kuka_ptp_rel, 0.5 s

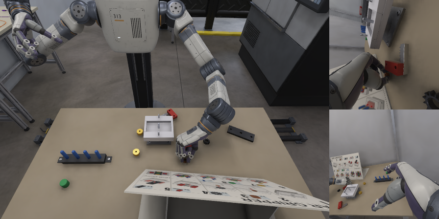R joints 28 55 20 139 -100 87 -101, 425 -239 318, 26 74 -62, 96 -27 8, 96, tips 15 -12 123, 24 105 124, 6 106 125, -10 40 67, -22 39 60. L joints 48 34 -31 69 81 -68 -98, 699 243 15, 58 -4 -82, 8 100 0, 0, tips 15 -36 124, 16 -60 125, 6 -44 72, -10 -40 63, -21 -39 57. Torso joints 626. Camera 980 152 607, -67 2 -74, 2 100 1

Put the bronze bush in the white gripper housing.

R: PTP_REL {A1 -0.06, A2 -0.02, A3 0.08, A4 0.01, A5 0.02, A6 0.01, A7 -0.03}
L: PTP_REL {A1 0.58, A2 3.80, A3 0.22, A4 16.11, A5 -4.98, A6 -1.83, A7 19.37}
L: GRIP(0.0)
L: SET_thumb({thumb_x -1.7, thumb_y 8.2, thumb_z 3.5})
L: SET_index({index_x -2.2, index_y -8.8, index_z 2.7})
L: SET_middle({middle_x 0.1, middle_y -0.1, middle_z -3.6})
L: SET_ring({ring_x 0.2, ring_y 0.2, ring_z -3.6})
L: SET_little({little_x -0.6, little_y -1.1, little_z -3.7})
